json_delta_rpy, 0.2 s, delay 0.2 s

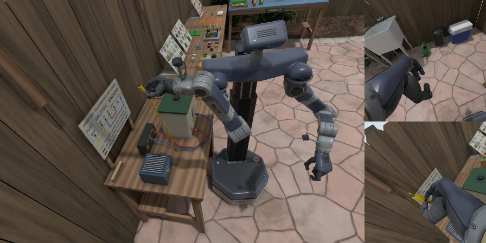R 340 -515 1452, 25 -92 -29, -97 -26 -3, 0, tips 17 36 107, 19 55 108, 7 45 62, -10 44 56, -22 42 51. L 451 198 934, 0 -29 -96, -100 0 0, 14, tips 17 -26 107, 17 -68 107, 7 -43 74, -5 -39 67, -29 -38 58. Base. Camera 925 -312 1868, -70 -9 -71, 1 99 -14

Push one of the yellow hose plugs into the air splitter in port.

{}
